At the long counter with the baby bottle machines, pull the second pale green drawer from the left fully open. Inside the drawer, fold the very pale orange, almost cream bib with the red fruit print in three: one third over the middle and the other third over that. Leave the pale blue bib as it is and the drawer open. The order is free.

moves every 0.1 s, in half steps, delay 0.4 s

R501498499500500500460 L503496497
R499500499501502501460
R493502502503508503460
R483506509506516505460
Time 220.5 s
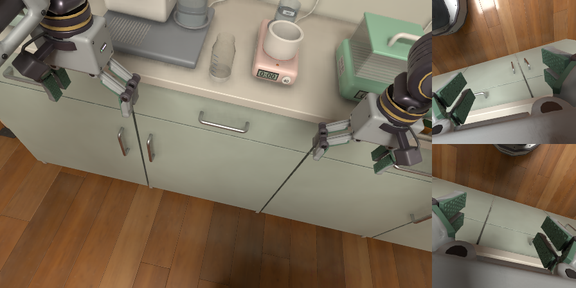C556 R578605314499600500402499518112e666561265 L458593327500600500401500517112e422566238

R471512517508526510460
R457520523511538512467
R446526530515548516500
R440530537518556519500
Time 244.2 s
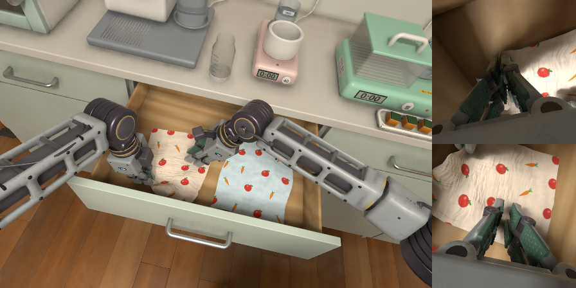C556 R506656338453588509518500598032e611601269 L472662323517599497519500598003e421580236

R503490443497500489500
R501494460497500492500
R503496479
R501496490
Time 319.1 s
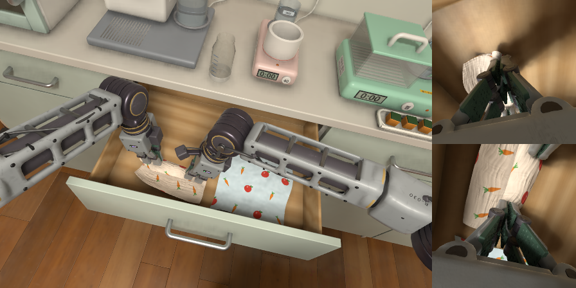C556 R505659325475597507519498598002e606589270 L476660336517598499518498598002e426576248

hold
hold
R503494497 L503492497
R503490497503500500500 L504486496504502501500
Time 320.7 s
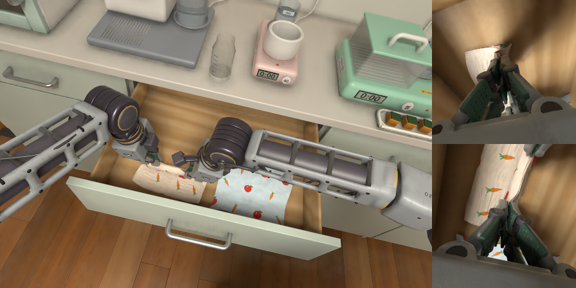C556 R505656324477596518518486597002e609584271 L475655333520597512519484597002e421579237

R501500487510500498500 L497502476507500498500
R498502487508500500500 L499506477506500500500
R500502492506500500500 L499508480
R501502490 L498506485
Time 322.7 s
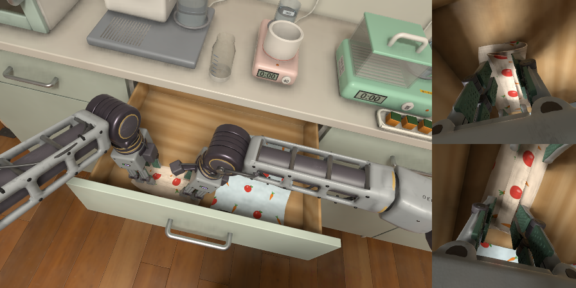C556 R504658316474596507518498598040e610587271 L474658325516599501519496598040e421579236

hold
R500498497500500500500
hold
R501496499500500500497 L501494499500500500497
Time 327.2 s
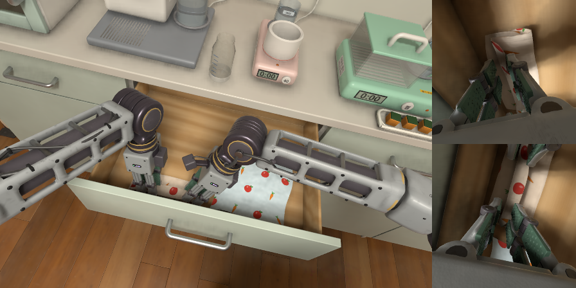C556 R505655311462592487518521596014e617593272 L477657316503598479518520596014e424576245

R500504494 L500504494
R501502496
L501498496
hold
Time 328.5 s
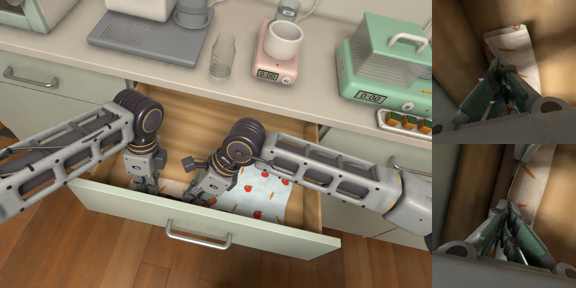C556 R505656308462591483518525595002e616594272 L476656314503597477518522596000e424577243

R501496496 L506504529513500498500
L505516524514500496500
L505522515514500496500
L503514506
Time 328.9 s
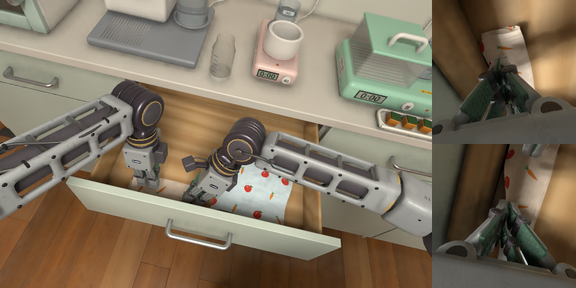C556 R505656308461590481518527595002e616594271 L477653318504598481518518597000e424576244

L501502499504500501500
hold
hold
R501496501500500500510 L497494497501500499500
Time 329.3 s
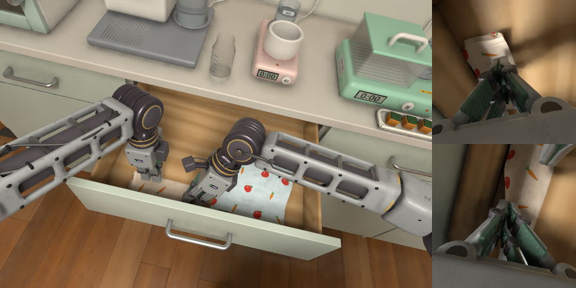C556 R505656308461590481518527595002e616594271 L478657322506599490518509598000e424577244

R503496506500500500512 L491492495504500498500
R503492506 L485490492508500500500
R501488501 L484490491510500501500
R501482499 L485494489510500501500
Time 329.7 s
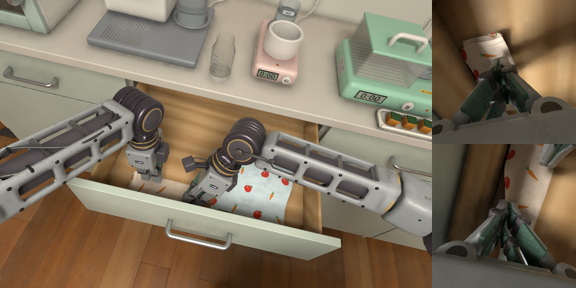C556 R505656308462590481518527595002e616594271 L477657322505599491519508598000e423577243

R503476497504502498500 L484498491508500500500
R503472500506502500500 L488504495
R502472504506500500495 L493510499501500501500
R501482517513500498500 L499514504
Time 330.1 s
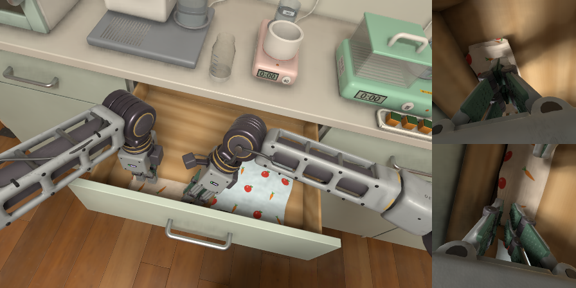C556 R505654309462590481518527595014e616594272 L474656321505600497518502598000e421579237

R497494530520500496487 L502514510
R495510536524498495500 L502512513
R493522534527498494500 L505512513
R494530522522500496500 L505510513
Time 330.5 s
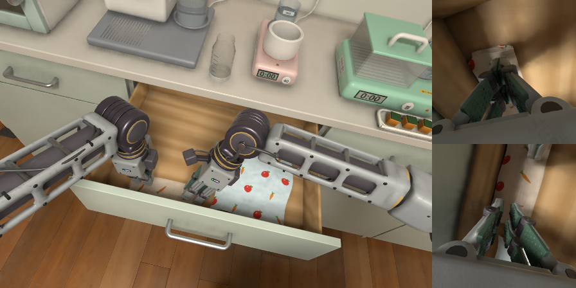C556 R505650311462592487519521596008e617590272 L472659321505600499518500598000e421579235

R495532509517502499500 L505508513
R496528502 L503506511
R497518500503500500500 L503504508
R501508499
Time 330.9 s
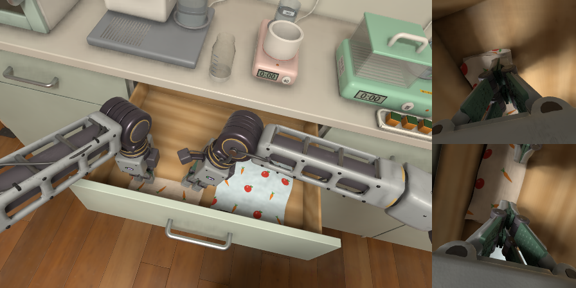C556 R503655318466594502518504598000e613588272 L473662324505600499518500598000e422579239

L500498500
hold
hold
R501504499
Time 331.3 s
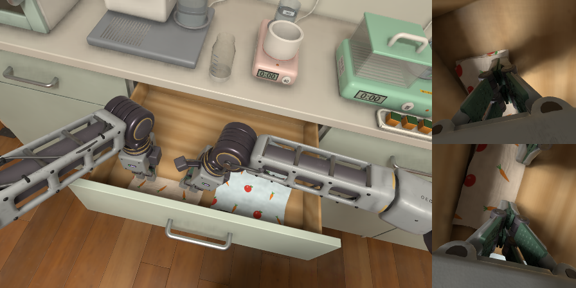C556 R502660318466594506519500598000e612590271 L473663326505600499518500598000e423578242

R501508499 L501500499
R503506506 L502500507
R505498515501500501500 L505500515
R507498525 L507500522
R507498528502500504500 L507500525
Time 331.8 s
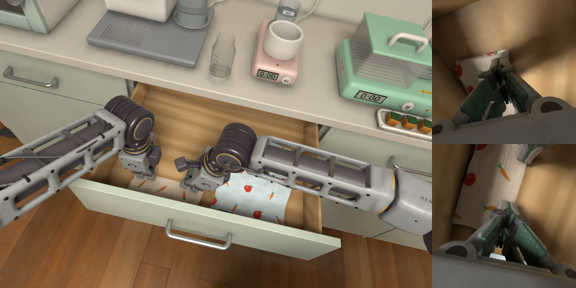C556 R503661318466594506519500598000e612591271 L473663326505600499518500598000e423578242

R507498531 L506500529e519486533
R510498533502500504500 L507500531
R509498535 L507500534
R509496535502500504500 L507500531
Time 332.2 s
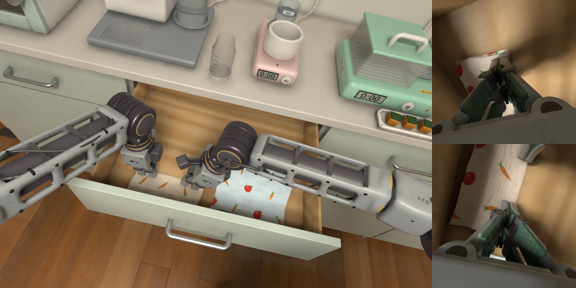C556 R503661322466594506519500598000e611591271 L474663330505600499518500598000e425577246

R507496531 L506500529
R509496529502500504500 L507498528
R507496525 L505500524
R507498519 L505500518
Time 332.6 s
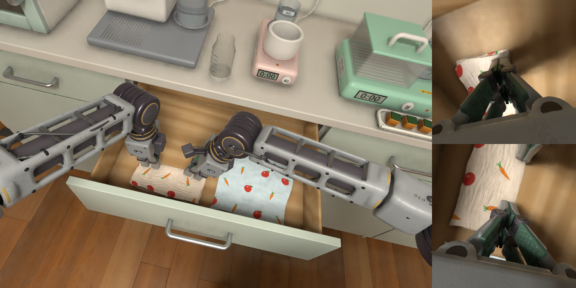C556 R505661330463593507518500598000e609593270 L475663337505600499518500598000e428575253

R503498508 L505498510
hold
hold
hold
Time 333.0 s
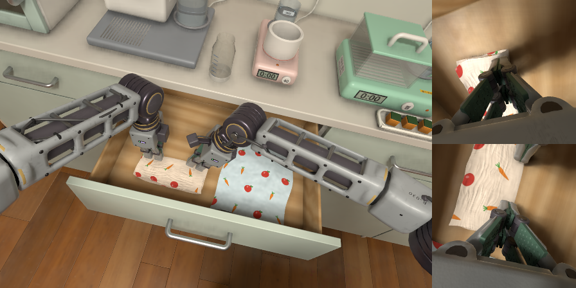C556 R506661337461592507518500598000e607593269 L476663343505600499518500598000e431574257

R501484499 L500488497
R503468497500500500540 L500474497500500500540
R511450491500500497540 L498456496500500500540
R522436485500500494540 L497440492501500501540
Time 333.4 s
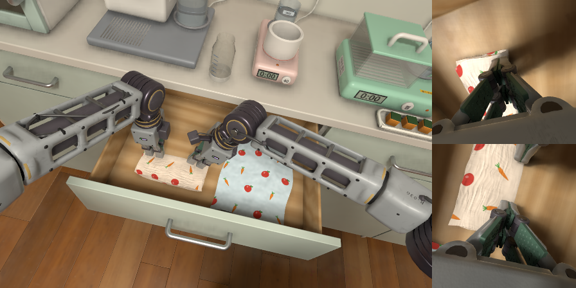C556 R506661337461592507519500598000e606593269 L476663344505600499518500598000e431574258

R537424474498500487540 L487422485500500503540
R549416466496500483540 L478410480500500503540
R556412462496500480540 L473404479502500504540e486484471
R556412462495500479534 L475406477500500506533e489484476
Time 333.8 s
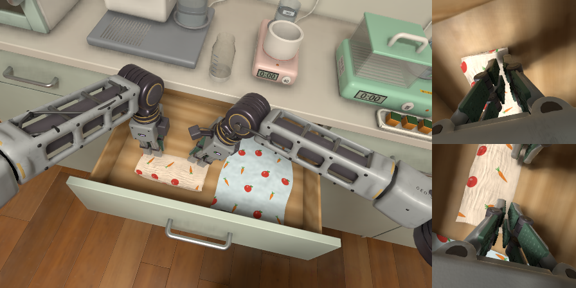C556 R508652336463593507519500598026e611588271 L476656343505600499518500598028e430573255

R553416462493500481500 L475410480
R547424467495500482500 L478422483499500504500
R536446476496500486500 L485444487
R523464483497500492500 L492464490
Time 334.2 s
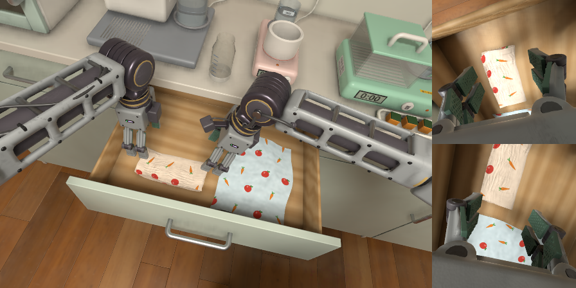C556 R519634329476597505519499598094e620576273 L470636339502600500518499598101e426571248

R512482492498500496500 L497482494
hold
hold
L500496497
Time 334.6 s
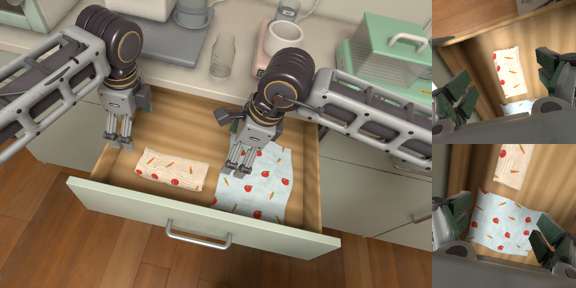C556 R527622324485599503519500598100e624568273 L467624337500600500518500598100e424571245

hold
hold
hold
hold
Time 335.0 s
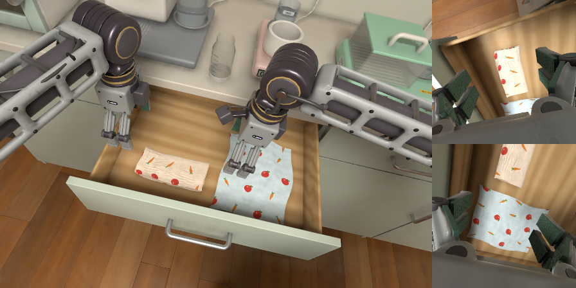C556 R527622324486599503519500598100e624568273 L466624337500600500518500598100e424571245

hold
hold
hold
hold
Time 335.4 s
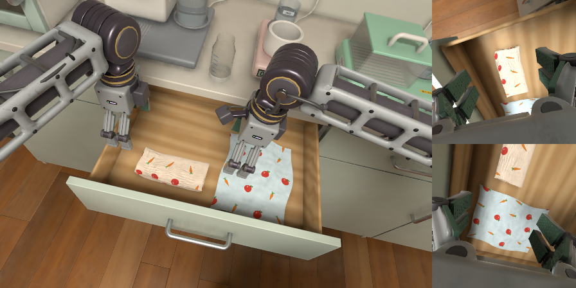C556 R527622324486599503519500598100e624568273 L466624337500600500518500598101e424571245

hold
hold
hold
hold
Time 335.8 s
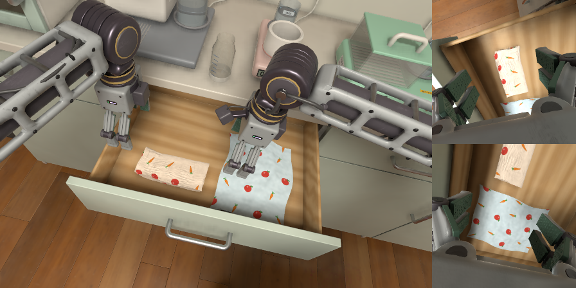C556 R527622324486599503519500598100e624568273 L466624337500600500518500598101e424571245

done
